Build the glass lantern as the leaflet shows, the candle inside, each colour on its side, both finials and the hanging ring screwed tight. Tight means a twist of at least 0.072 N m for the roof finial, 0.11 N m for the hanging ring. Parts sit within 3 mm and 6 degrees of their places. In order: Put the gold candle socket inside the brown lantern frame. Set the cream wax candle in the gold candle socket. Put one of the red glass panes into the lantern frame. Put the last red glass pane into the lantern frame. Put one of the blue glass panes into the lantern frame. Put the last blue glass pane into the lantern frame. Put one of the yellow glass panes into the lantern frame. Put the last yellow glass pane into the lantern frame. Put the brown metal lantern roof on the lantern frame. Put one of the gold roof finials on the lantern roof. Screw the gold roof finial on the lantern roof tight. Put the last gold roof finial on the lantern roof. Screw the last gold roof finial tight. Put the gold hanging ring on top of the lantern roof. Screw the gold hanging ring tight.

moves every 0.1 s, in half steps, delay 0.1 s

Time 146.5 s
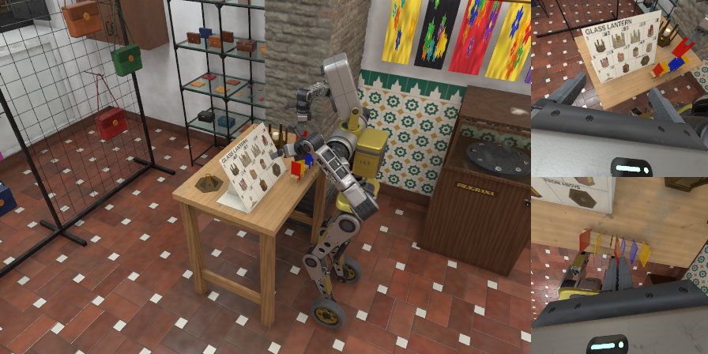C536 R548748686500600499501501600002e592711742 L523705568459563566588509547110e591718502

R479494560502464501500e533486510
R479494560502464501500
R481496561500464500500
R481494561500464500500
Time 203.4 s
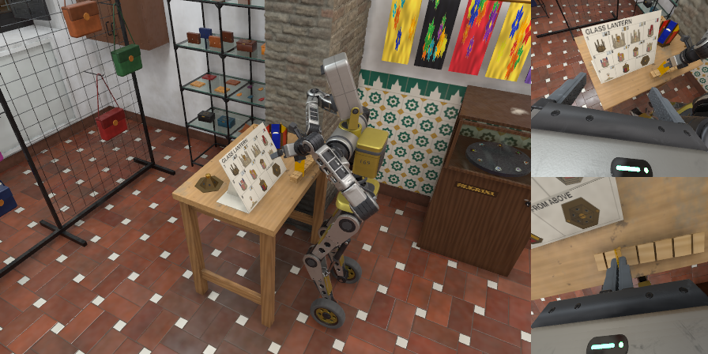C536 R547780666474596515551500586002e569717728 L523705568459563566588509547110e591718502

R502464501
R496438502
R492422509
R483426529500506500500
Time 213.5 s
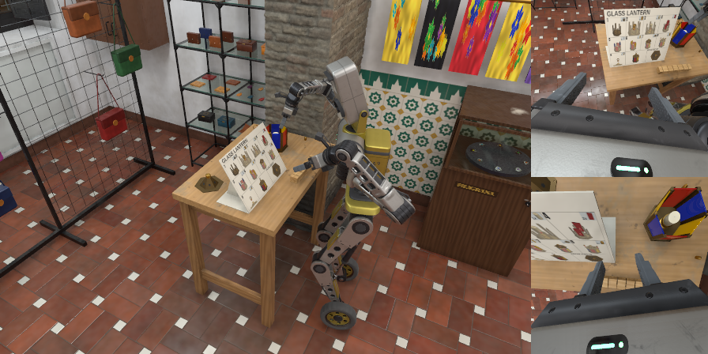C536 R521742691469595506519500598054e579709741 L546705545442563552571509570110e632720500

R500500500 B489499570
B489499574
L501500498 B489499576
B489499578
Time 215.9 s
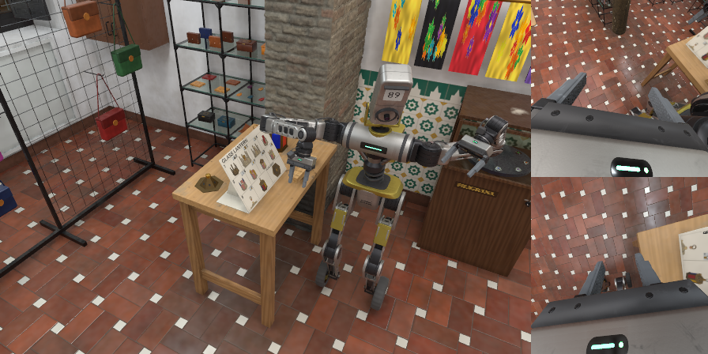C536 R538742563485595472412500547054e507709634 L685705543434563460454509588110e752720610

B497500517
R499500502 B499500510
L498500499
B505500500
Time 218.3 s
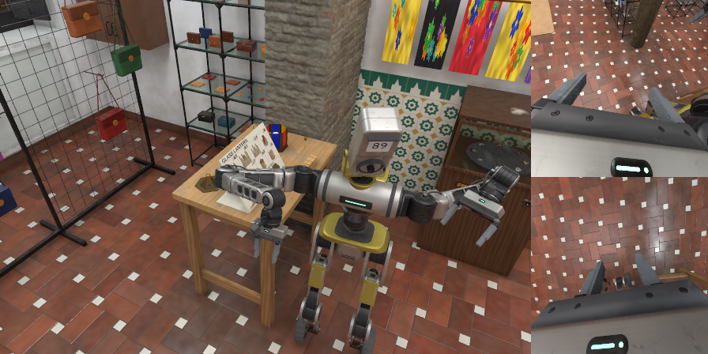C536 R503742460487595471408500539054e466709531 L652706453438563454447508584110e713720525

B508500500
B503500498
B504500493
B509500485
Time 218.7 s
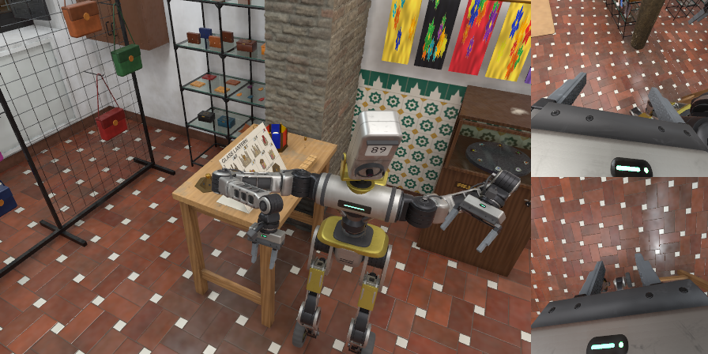C536 R501742456487595471408500539054e465709526 L650706449437563454447509584110e711720520

B514500477
R498502499 B519499471
L498500499 B523499465
B526499458
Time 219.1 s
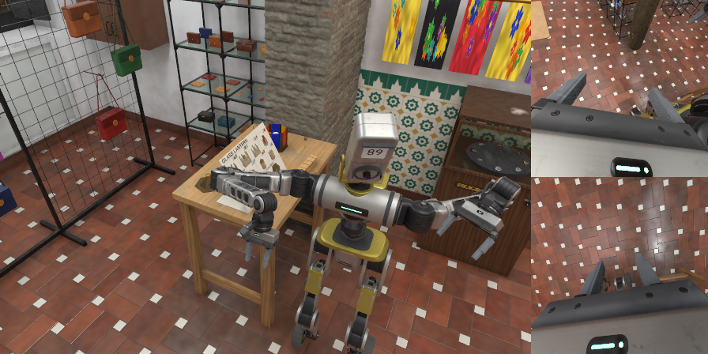C536 R495742457485595471411500545054e462709530 L643705441435563458452509588110e708720507

B530499452
B533498447
B536498441
R497500501 L498500499 B539498436
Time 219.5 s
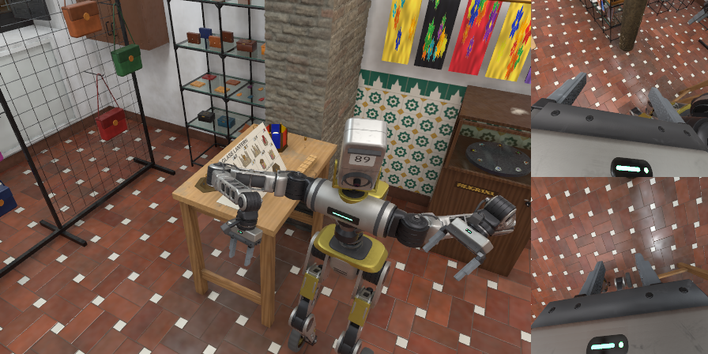C536 R477742461481595474420500560054e457709540 L620706420429563470468509594110e694720471

R499500502 B542498432
L498500499 B544497429
B546496425
B548496422
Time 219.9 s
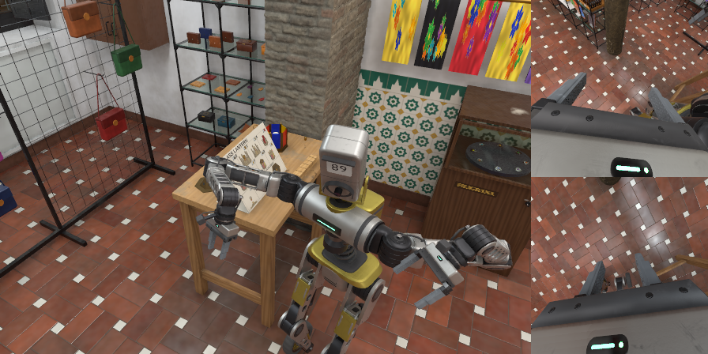C536 R459742470476595478432500573054e454709549 L592706402424563484486508599110e677720442

B549497420
B550497419
B550496418
B551496418
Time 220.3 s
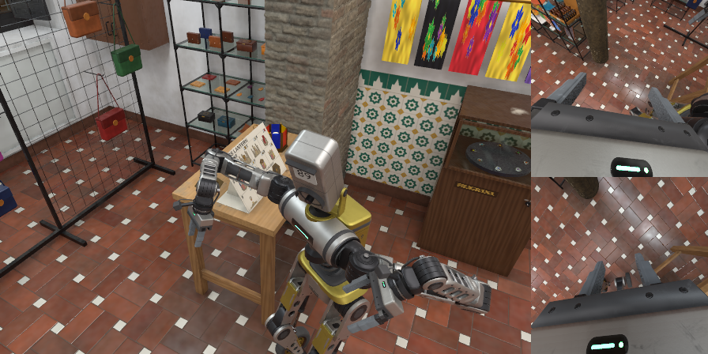C536 R438742485472595485452500588054e452709563 L550706388422563503510508599110e642720406

B551496418
B550496419
B549496420
B547497422
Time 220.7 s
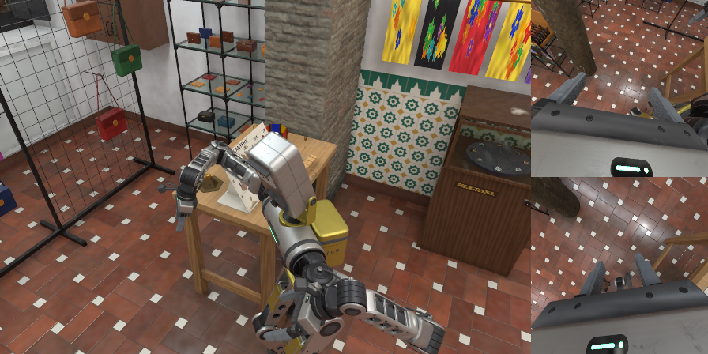C536 R419742509469595493479500598054e455709582 L499706384426563524538508592110e587720373

B546497425
B544497429
B541497433
B539498437
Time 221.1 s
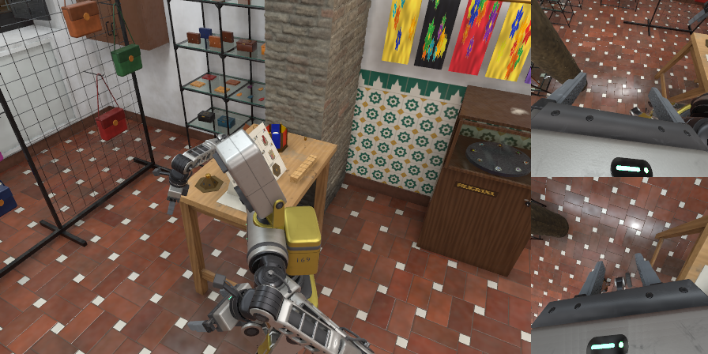C536 R409742532468595500501500600054e461709594 L459706392434563540558508581110e543720361

B536498441
B533498447
B529499453
B525499458
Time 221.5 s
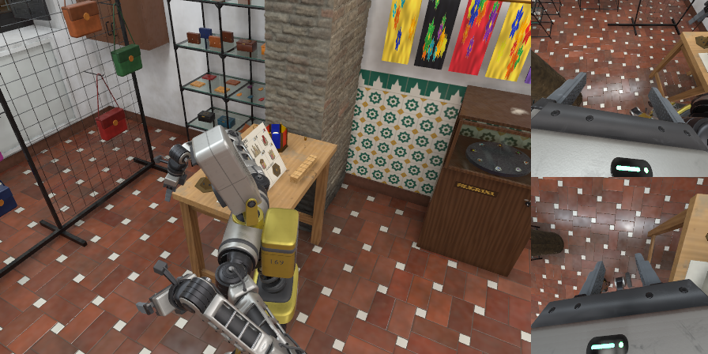C536 R405742550469595506519500598054e467709602 L430706404442563551571508570110e509720358

B521499464
R500500500 L503500499 B518500472
B514500479
R499500497 B509500485
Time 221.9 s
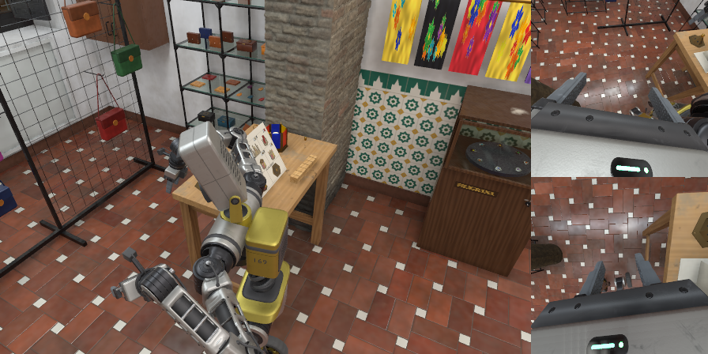C536 R404742561469595509529500596054e470709606 L414706413447563557578509562110e490720360

B504500492
L504498498 B503500497
B506500498
B512500497
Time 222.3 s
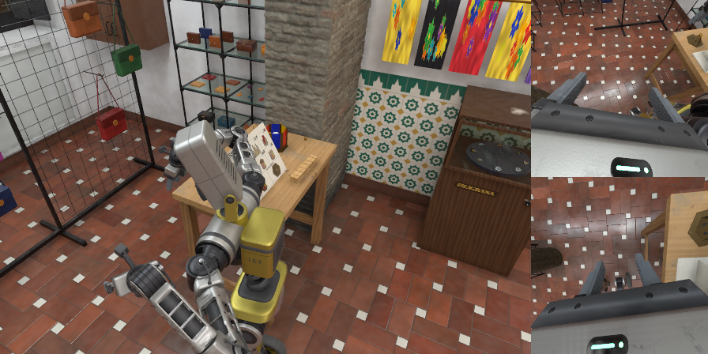C536 R404742563469595510531500595054e470709607 L411705415449563558579509561110e486720360

B519500494
B525500492
B531500490
B537500488
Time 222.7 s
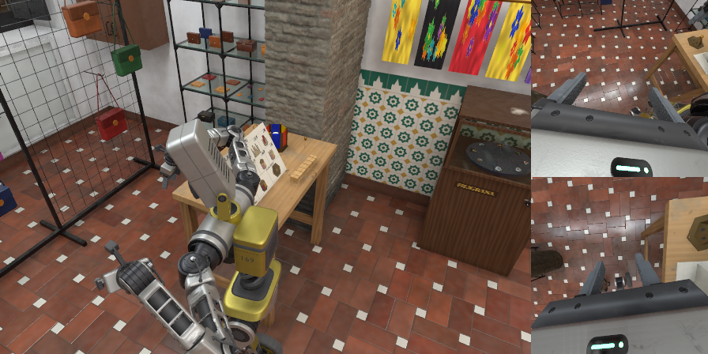C536 R397742568470595511533500594054e463709610 L401705419450563559580509559110e473720363

B542499486
B547499485
L499500502 B552499484
B556499482
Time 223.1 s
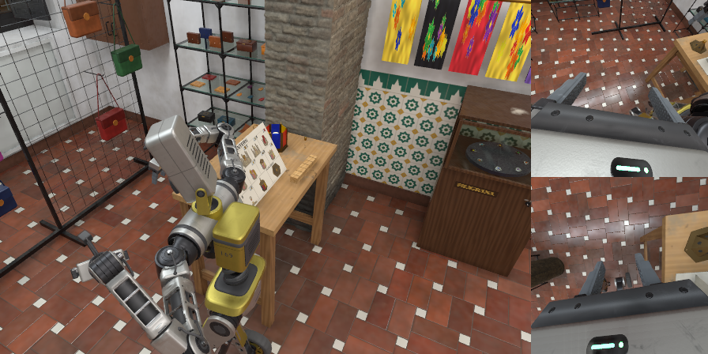C536 R385742576470595512536500593054e454709615 L383705427452563561582509556110e456720368

B559499480
L499500502 B563499479
B566499479
B568499478
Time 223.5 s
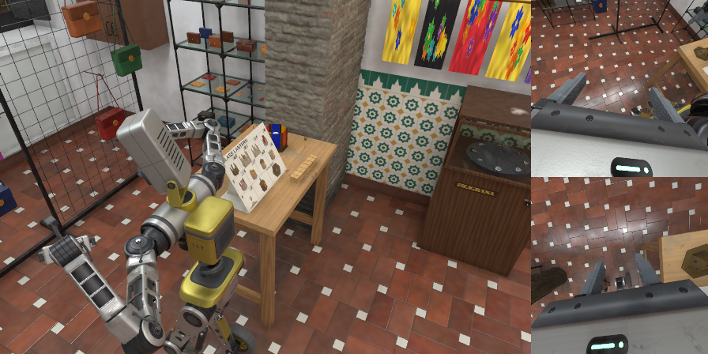C536 R366742590471595514542500591054e437709625 L355705442456563564586509551110e424720379

B569498478
B571498477
B572499477
B572499477
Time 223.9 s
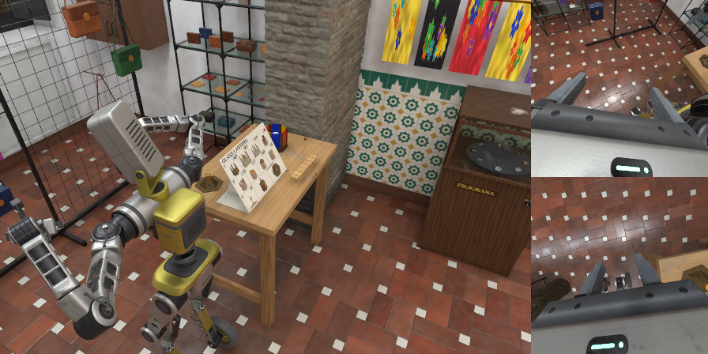C536 R345742608472595515548500588054e418709638 L324705461460563567589509545110e388720393

B571498477
B569498477
B568499478
B566499479
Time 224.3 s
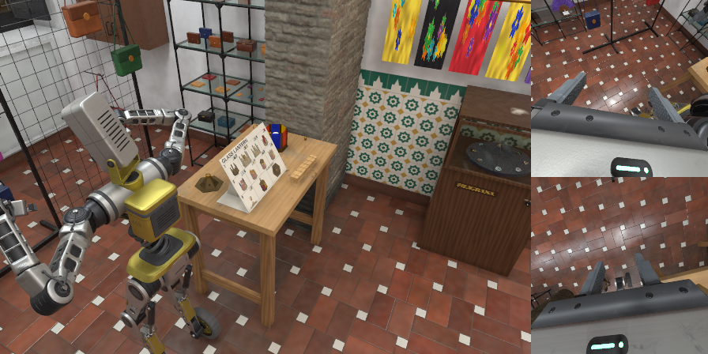C536 R322742631473595518555500584054e395709656 L289705486466563570592509537110e344720415

B563499480
B559499481
B556499482
B552499483
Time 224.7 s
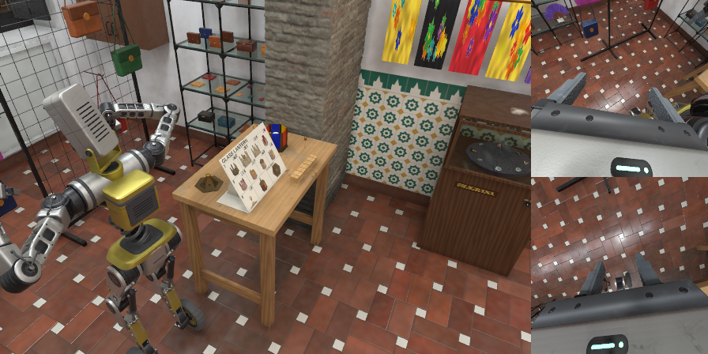C536 R306742649474595519560500580054e381709670 L264705507470563572594509532110e315720432

B547499484
B542499486
B536500488
B531500490
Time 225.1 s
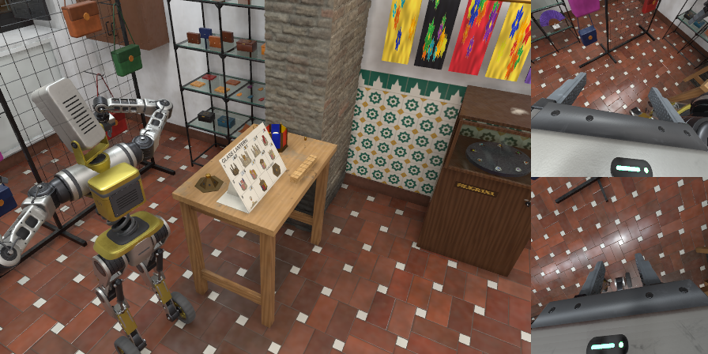C536 R295742662475595520563500577054e373709678 L248705522473563573596508528110e299720443

B525500492
B519500494
B513500496
hold
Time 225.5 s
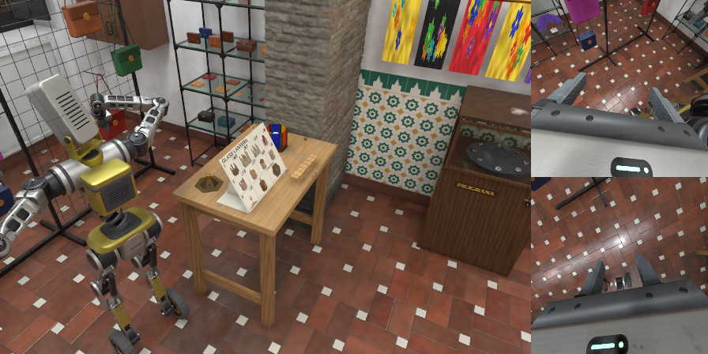C536 R289742671476595521565500576054e367709685 L237705532475563573596508525110e286720452

L501500498 B502500498
R501498498 B504500495
B509500491
B513500486
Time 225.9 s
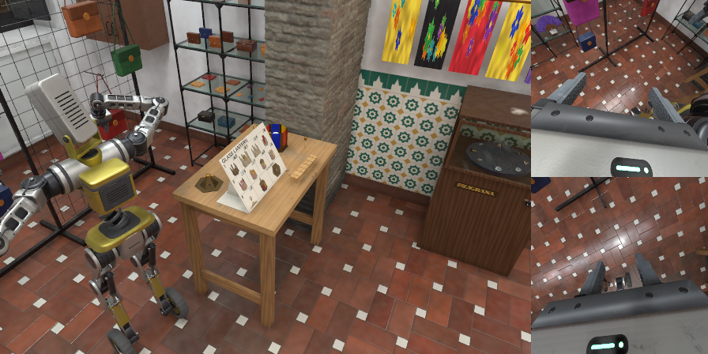C536 R289742672476595521566500575054e367709686 L236705533476563574597509524110e284720453

B518500481
B522499477
B525499472
R501502503 B529499468
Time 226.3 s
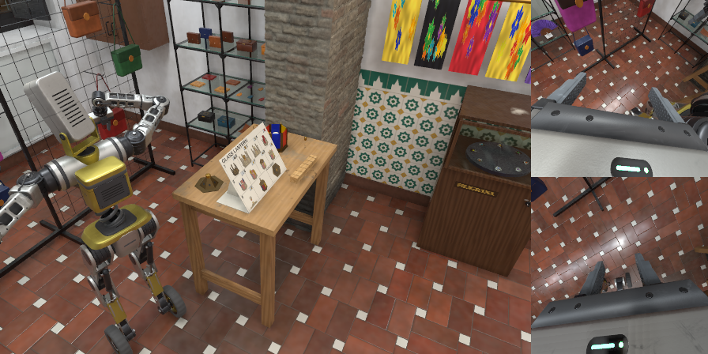C536 R289742679477595523570500571054e368709688 L229705543480563575598509519110e273720461

B533499463
L499500502 B537499459
B540499455
B543498452
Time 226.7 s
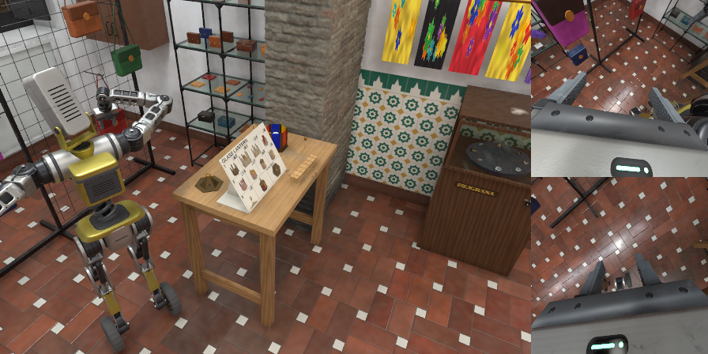C536 R292742693480595525578500563054e372709693 L217705565488563577599509508110e251720478

B547497448
L501500503 B550497444
B553497441
B556497438
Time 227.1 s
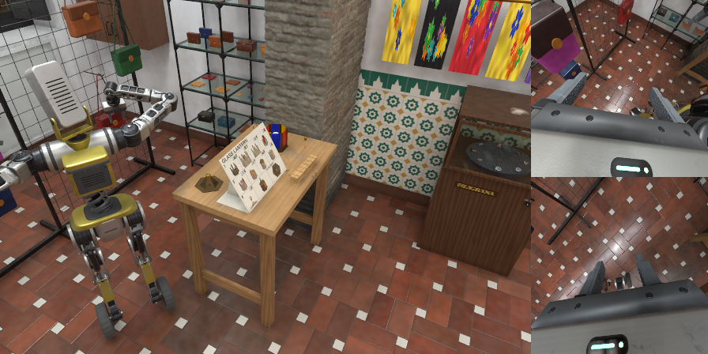C536 R300742715485595528588500548054e379709701 L203705602503563578599508490110e217720515

B559497435
R502500501 B561496432
B563496429
B566496427
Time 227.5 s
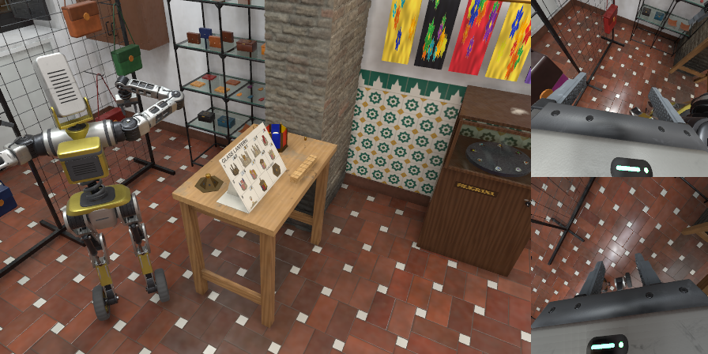C536 R311742734490595530595500532054e386709706 L196706640516563576596508472110e197720547

B568496425
B569495424
L502500501 B570495422
B571494420
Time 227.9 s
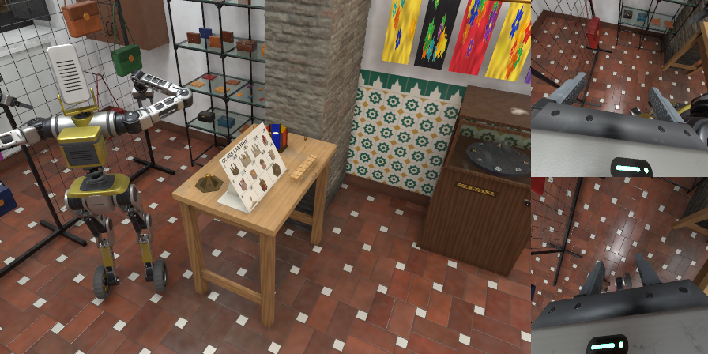C536 R331742755497595532600500509054e397709711 L197706691533563570587508451110e176720599

B572494419
B573495419
B574495418
B574494418
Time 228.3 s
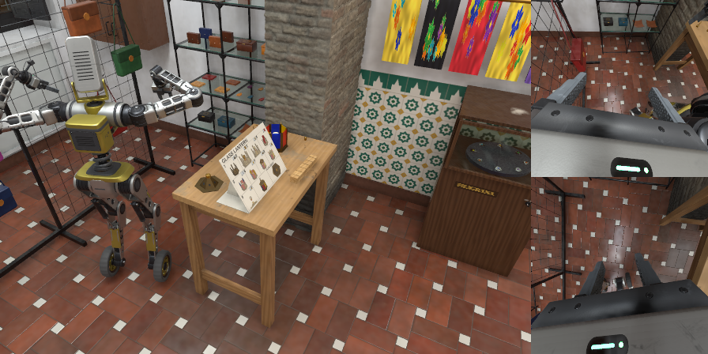C536 R360742774506595532598500481054e413709713 L214706750552563558570508429110e169720676

B574494418
B574495418
B573495418
B572494419
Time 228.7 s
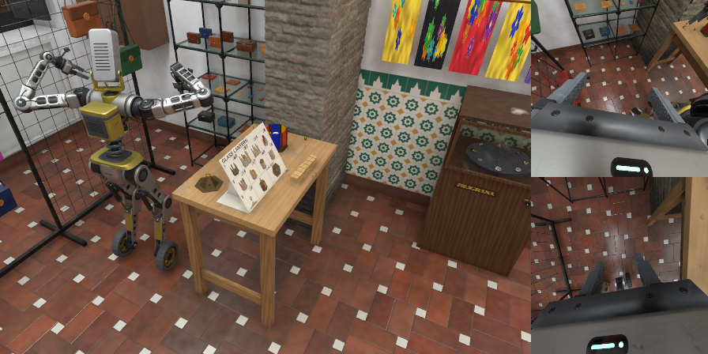C536 R391742784514595529590500457054e426709712 L243706798565563543549508413110e180720737

B571494420
B570495422
B569496424
B567496425
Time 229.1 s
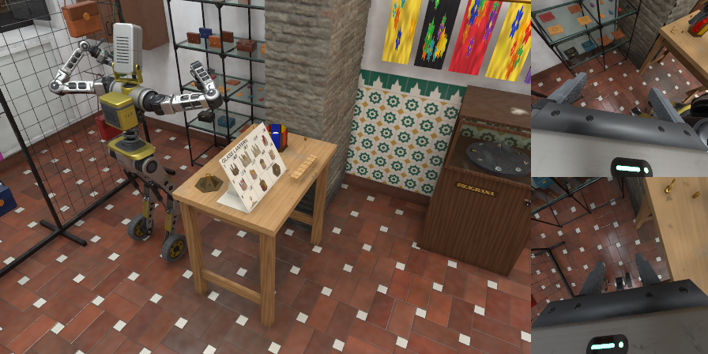C536 R418742786520595525579500438054e435709708 L276706831572563528530508405110e199720778

B565495427
B563496429
B561496432
B559497435
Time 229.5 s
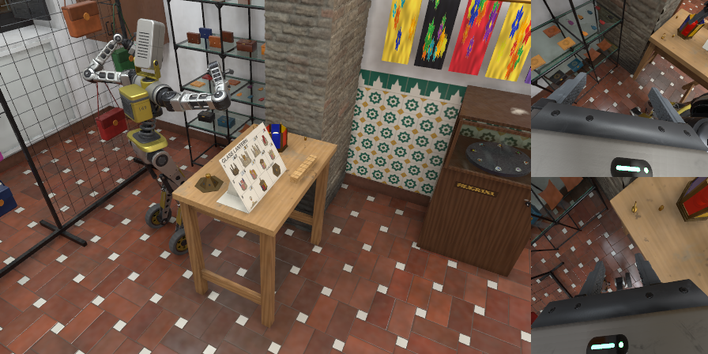C536 R449742780525595519561500420054e447709700 L323706860577563509505508400110e239720833

B556497438
B553497441
B550497445
B547498448
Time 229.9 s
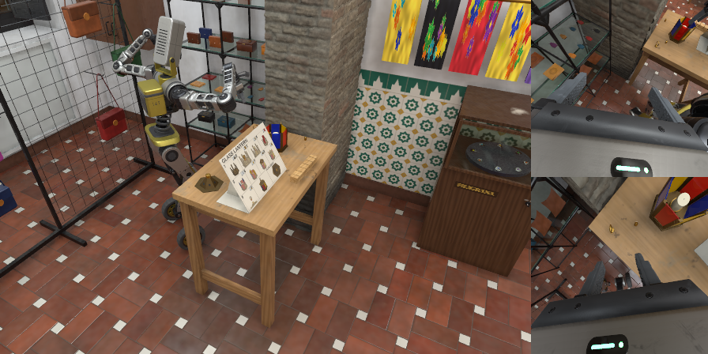C536 R471742772529595514545500410054e454709693 L362706873577563494486508401110e274720862

B543498452
B540499455
B536499459
B533499464
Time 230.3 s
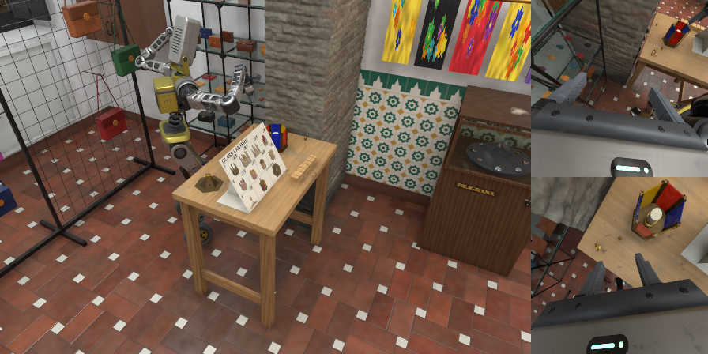C536 R485742763530595510533500405054e457709689 L391706878576563484473508404110e297720876

R499500502 B529499469
B525499473
L497500501 B520500476
B516500481
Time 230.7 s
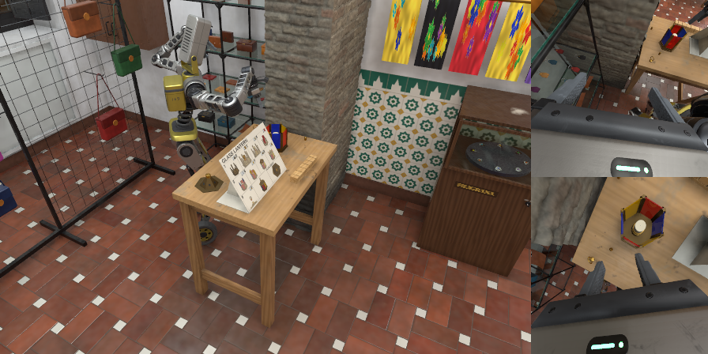C536 R495742756531595507523500403054e460709684 L413706879574563477464508407110e319720887

B513500486
B509500491
B504500495
B501500495
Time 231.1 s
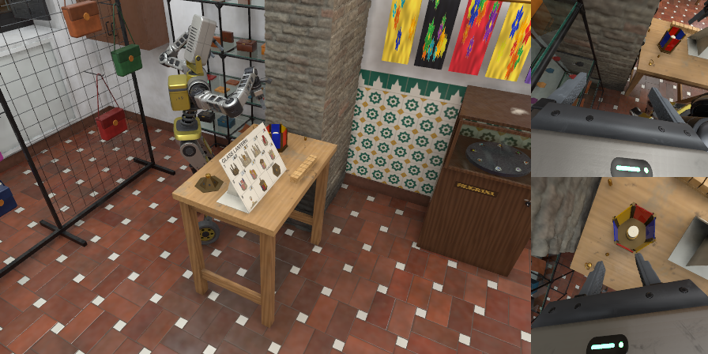C536 R499742752531595506518500402054e461709682 L423706879573563473459508409110e329720891

B500500486
B500500471
B500500457
B500500446
